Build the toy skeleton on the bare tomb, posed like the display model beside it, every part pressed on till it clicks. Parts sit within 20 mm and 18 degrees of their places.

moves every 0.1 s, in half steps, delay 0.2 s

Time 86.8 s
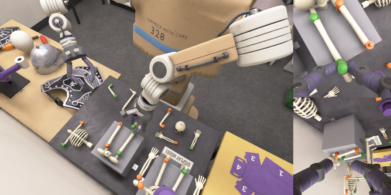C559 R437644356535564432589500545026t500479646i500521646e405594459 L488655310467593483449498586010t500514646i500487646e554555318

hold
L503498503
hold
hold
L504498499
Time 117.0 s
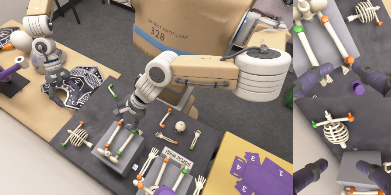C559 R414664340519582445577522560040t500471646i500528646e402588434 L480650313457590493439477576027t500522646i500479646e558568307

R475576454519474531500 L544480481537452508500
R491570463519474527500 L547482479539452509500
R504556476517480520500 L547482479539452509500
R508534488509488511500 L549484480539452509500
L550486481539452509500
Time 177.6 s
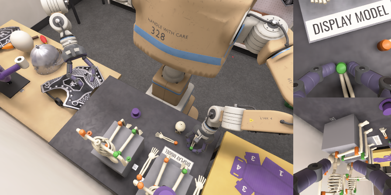C559 R437644356535564432589500545031t500476646i500523646e405590459 L552703303471591471429500570015t500515647i500483647e615608297

L502462501t500489495i500516493
L487442502501502503500t500493497i500510496
L472430503503506505500t500495498i500508498
L458418501502508507500t500494497i500510497
L449408496503510505500t500492497i500512496e462430488
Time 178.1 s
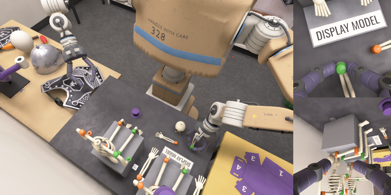C559 R437644356535564432589500545031t500476646i500523646e405590459 L551693303469591472430498571011t500513646i500485646e614604296

L448398492502512501500t500491496i500514494e454412492
L454392487499510496500t500489495i500516493e450404498
L461390477495504490500t500488495i500517493e447402508
L462390469492498485500e443402515
L455394464493492483500e434410523
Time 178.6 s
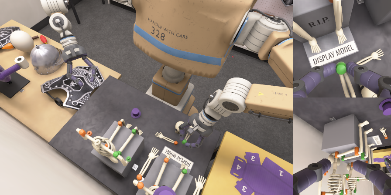C559 R437644356535564432589500545031t500476646i500523646e405590459 L537667301466591475436497577011t500513645i500485646e604583293

L447402464495488484500i500517493e425408537
L431414467498486487500t500491496i500514494e417424540
L412426472503486490500t500495498i500508497e408442544
L401446474508490496500t500496498i500506498e407466541
L395462472508494502500e410490536
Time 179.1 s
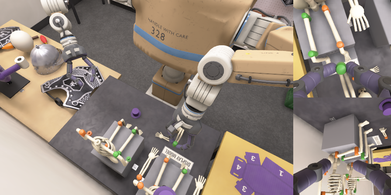C559 R437644356534564432589500545031t500476646i500523646e405590459 L522641291481593470430509571011t500513645i500485646e586559301

L399476469506498508500t500494498i500509497
L409484468505502510500t500492497i500511496
L424490469503504511500t500491496i500513495
L438496469498504512500t500490496i500515494
L461510479497502510500t500489495i500516493
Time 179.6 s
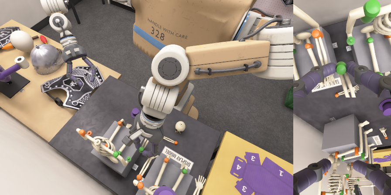C559 R437644356534564432589500545031t500476646i500523646e405590459 L494633284480595476428502569011t500513645i500485646e563556311

L481522488t500489495i500517493
L496516492t500491496i500514494
L503504497t500495498i500508497
L504500501499500502500t500496499i500506498
hold
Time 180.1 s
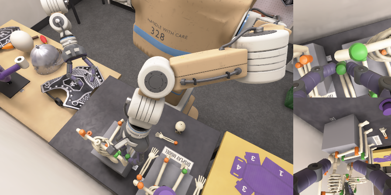C559 R437644356535564432589500545031t500476646i500523646e405590459 L486636279475594475429499570011t500513645i500485646e556561312

L504498501500502500500i500507498
L504502501504504493500
L504508501508504488500
L502510501509504486500
L501506503506506487500
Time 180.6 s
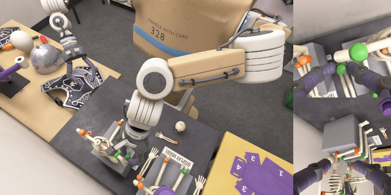C559 R437644356534564432589500545031t500476646i500523646e405590459 L486637279477595478430500572012t500513646i500485646e554562313

L503508503
L505510504
hold
hold
L504498501
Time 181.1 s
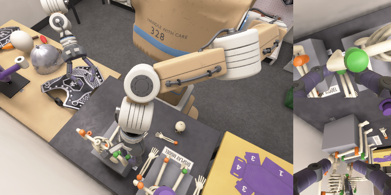C559 R437644356535564432589500545031t500476646i500523646e405590459 L485640280484597482432502574012t500513646i500485646e547565317

hold
hold
hold
L508498502
hold
L508496502
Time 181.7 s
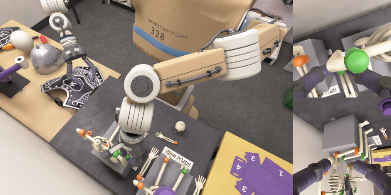C559 R437644356535564432589500545031t500476646i500523646e405590459 L485641280484597482432502574012t500513646i500485646e547565317

hold
hold
hold
L504500501
L502502501
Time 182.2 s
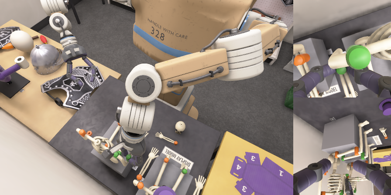C559 R437644356535564432589500545031t500476646i500523646e405590459 L486640280483597482432502574012t500513646i500485646e548565316

L502504501
L504506501
L506506502
L506506502
L505506504499500502500
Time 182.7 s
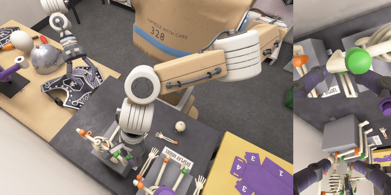C559 R437644356535564432589500545031t500476646i500523646e405590459 L486642280484597482432502574012t500513646i500485646e547566316

L505506504497500503500
hold
hold
Lt500494498i500509497
Lt500492497i500511496
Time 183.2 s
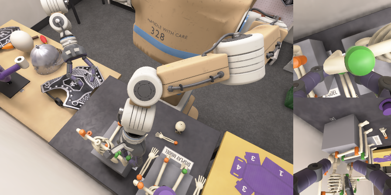C559 R437644356535564432589500545031t500476646i500523646e405590459 L486643280482596481432502574012t500513646i500485646e549566315

Lt500494498i500509497
Lt500498499i500503499
Lt500502500i500499500
Lt500504500i500497500
Lt500506500i500495500
Lt500509500i500492500
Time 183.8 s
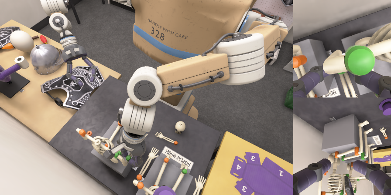C559 R437644356535564432589500545031t500476646i500523646e405590459 L486643280482597481432502574014t500514646i500484646e549566315

L504498501t500507500i500495500
Lt500504500
L504496501
L507484504
L510472508497498501500
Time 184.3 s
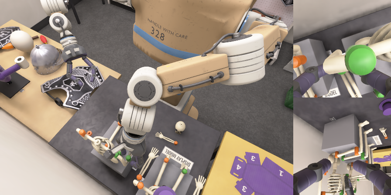C559 R437644356535564432589500545031t500476646i500523646e405590459 L486644280482597481432502574029t500523646i500477646e549566315

L511472506494492504500
L508478502492486510500
L504480499489484515500
L503482499488486517500
L502488501492492512500
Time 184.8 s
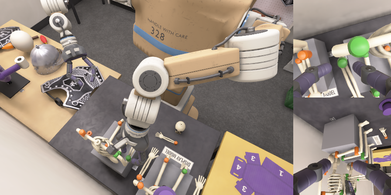C559 R437644356535564432589500545031t500476646i500523646e405590459 L487638280479594475427502568029t500523646i500477646e553562314

L501494503
hold
hold
L504500501t500496500i500504500
hold
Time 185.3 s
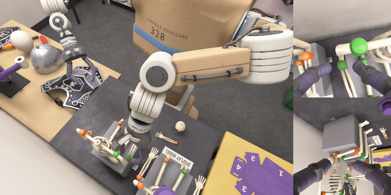C559 R437644356535564432589500545031t500476646i500523646e405590459 L486636280474591469424500564029t500523646i500477646e557561312

L504502501t500496500
Lt500496500i500504500
L504502501t500496500
Lt500496500i500504500
L502500501t500496500i500504500
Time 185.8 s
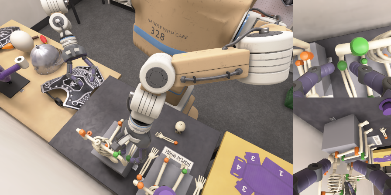C559 R437644356535564432589500545031t500476646i500523646e405590459 L486637280474591469424500565019t500518646i500482646e557561311

L501502503t500496500
Lt500496500i500504500
L504500501t500496500i500504500
L504500501t500496500
L504502501t500496500i500504500
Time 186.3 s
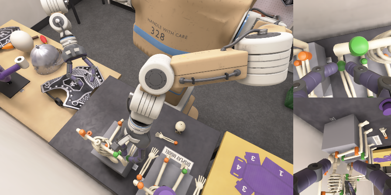C559 R437644356535564432589500545031t500476646i500523646e405590459 L486638280474592469424500565008t500512646i500487646e557562311

L504506501t500496500i500504500
L504512501t500496500
L504514501t500499500i500499500
L503516503502500501500t500496498i500508497
L501522503
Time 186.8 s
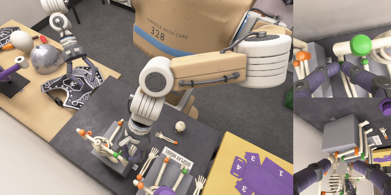C559 R437644356535564432589500545031t500476646i500523646e405590459 L486640280474591469423500564000t500506646i500490647e557563311

L501524503
L501524503
L501524503
hold
hold
L503530503
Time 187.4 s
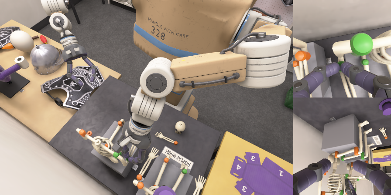C559 R437644356535564432589500545031t500476646i500523646e405590458 L486641280473591468423500564000t500506645i500489646e556563310

L503534503
L503534503
hold
hold
L504500501503500499500t500499500i500507499
L505470504t500509501i500498500
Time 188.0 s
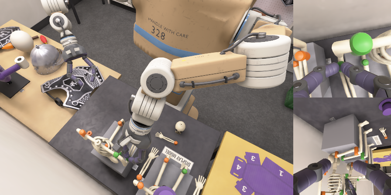C559 R437644356534564431589500545031t500476646i500523646e405590458 L486641280473591468423500564001t500506645i500488645e557564310

L520454517508492502500t500519501i500486500
L541454534516480503500t500522501i500480501
L562470548525470502500
L576484552531462502500
L583502550535454501500e557496474
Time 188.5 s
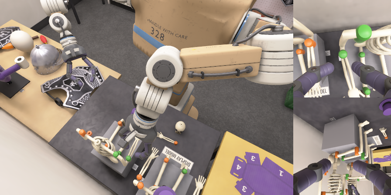C559 R437644356535564432589500545031t500476646i500523646e405590459 L491633285475593473417494556031t500525646i500477646e561559310

L584516544535450501500i500499500e558498477
L581536535534448498500e555514474
L575556529532448498500e548534469
L565576521528450497500
L556588516527454496500
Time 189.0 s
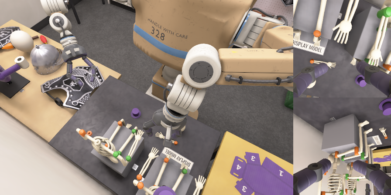C559 R437644356535564432589500545031t500476646i500523646e405590459 L513639297481598493402482510041t500529646i500472647e578558303

L550596514525458495500
L546598515523464495500
L541598517519468494500
L540596519515470492500
L538588519513472494500
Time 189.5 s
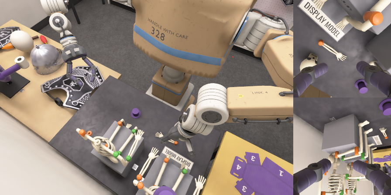C559 R437644356535564432589500545031t500476646i500523646e405590459 L526664301485598510406489467041t500529646i500472647e587575295

L534576517510476495500
L532568517508480494500
L529552516506486496500
L518530510
L507508504500498500500
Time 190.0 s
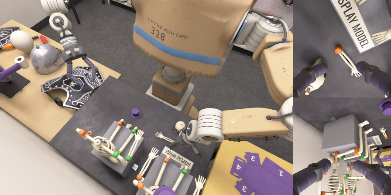C559 R437644356535564432589500545031t500476646i500523646e405590459 L535687306488598517416500446041t500529646i500472647e591592292

hold
hold
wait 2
L500498500
hold
L500498500
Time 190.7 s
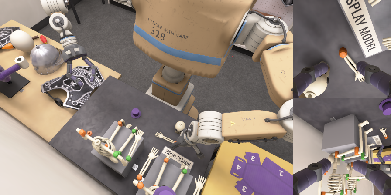C559 R437644356535564432589500545031t500476646i500523646e405590459 L537689307489598518417500444041t500529646i500472647e592595292

hold
hold
L500522506t500495500i500505500
L497546510
L495548509500498500500t500495500i500505500
L495540509t500495500i500505500
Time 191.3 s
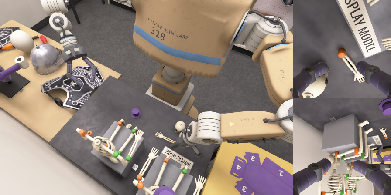C559 R437644356535564432589500545031t500476646i500523646e405590459 L536692307489598518417500444039t500528646i500472647e591596292

L499532508t500495500i500505500
L501522504t500495500i500505500
L501510503t500495500i500505500
Lt500495500i500505500
Lt500495500i500505500
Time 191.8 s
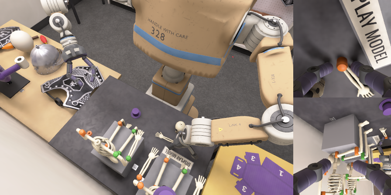C559 R437644356535564432589500545031t500476646i500523646e405590459 L535702309489598518417501444023t500520646i500480647e588604293

Lt500495500i500505500
Lt500498499i500504499
Lt500493497i500511496
L504498501t500489495i500517492
L502482501t500491496i500513494
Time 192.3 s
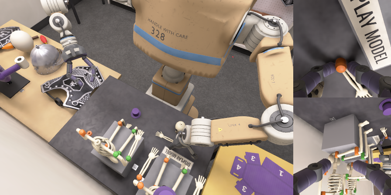C559 R437644356535564432589500545031t500476646i500523646e405590459 L535703309488598518417500444015t500515647i500484647e588604293

L499462502500502500500t500495498i500506498
L486448510500512500500
L469444524500522500500
L447456542501538498500
L433474558501552498500
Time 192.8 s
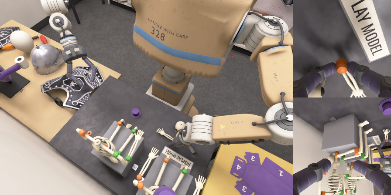C559 R437644356535564432589500545031t500476646i500523646e405590459 L534696310489598518415500447012t500515646i500486646e587600293

L432496566501552498500
L442518569503548499500e401506539
L458534558502536501500
L471538543501524503500i500508497
L488534523501514503500t500493497i500510496
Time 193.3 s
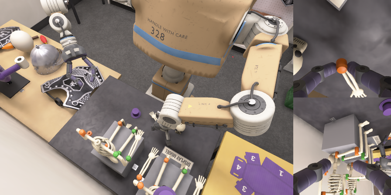C559 R437644356535564432589500545031t500476646i500523646e405590459 L517692325500598521401502487012t500515646i500486646e563597299

L497528510t500495498i500507497
L501518503
L504512501i500506498
hold
hold
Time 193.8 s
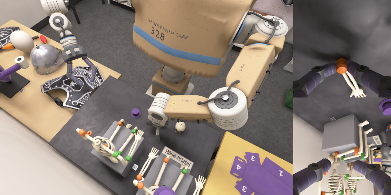C559 R437644356535564432589500545031t500476646i500523646e405590459 L513701331501597522400502499012t500514645i500486646e556603304

hold
Rt500495500i500505500 Lt500498499i500503499
Lt500501500i500501500
Lt500502500i500498500
Lt500504500i500496500
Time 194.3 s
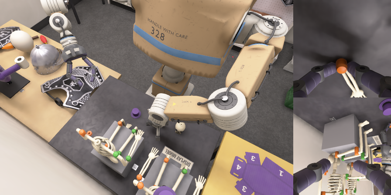C559 R437644356535564432589500545035t500474646i500525646e405590459 L513702331501598522400501499013t500515645i500485646e556603304

Lt500506500i500493500
hold
L502498501
hold
R513510500506498502500 L503488499
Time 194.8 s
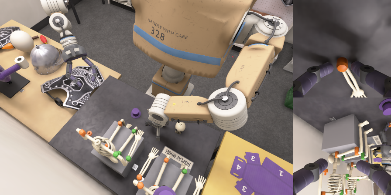C559 R437644356535564432589500545041t500471646i500528646e405590459 L513702331501598522400501499026t500522646i500479646e556603304

R528536497517498507500 L502470492
R543560491523496512500 L505456485501492503500
R554574484529492516500 L511452478504480506500
R566580479527490519500 L516452470510466509500
R574580472523488520500 L520454464515454511500
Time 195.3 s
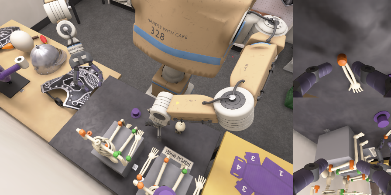C559 R444654355532575442588499548041t500471646i500528646e403588449 L513695329499597523400500494027t500522646i500478646e558600302

R584578466519486519500 L523452461517444514500
R592568463514486515500e548512347 L524448457518442516500
R598556463509486511500 L527444456520442517500
R602550464506486508500 L529438455519442519500
R605542467504488506500 L534434454519442519500
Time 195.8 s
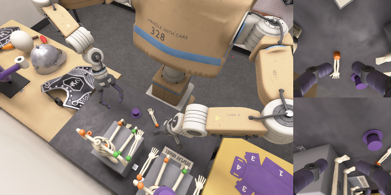C559 R465676346525589461581503558041t500471646i500528646e408589409 L518682318473592529415492448028t500522646i500478646e583597293

R611536469503490503500 L538430454519442521500
R611530475504490501500 L543426451519442521500
R605524481503490499500e581526438 L549422453516444522500
R592516488503492497500e574520453 L551422460516446522500
R578512494503494497500e562518465 L552424464514448521500
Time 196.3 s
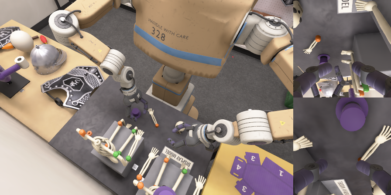C559 R494687337526591468574503567041t500471646i500528646e429598381 L527663304442579521457492410028t500522646i500478646e618596296

R553506498e543510478 L549432472512454521500
R523500501 L545440479511462518500
R503498503 L532458487506476513500
L512480495503490505500
hold
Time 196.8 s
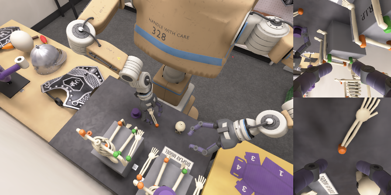C559 R510690335528591471572500570041t500471646i500528646e443601372 L541645295424565500500499400028t500522646i500478646e644593312

hold
R499496502
hold
hold
R496498505 L498498506
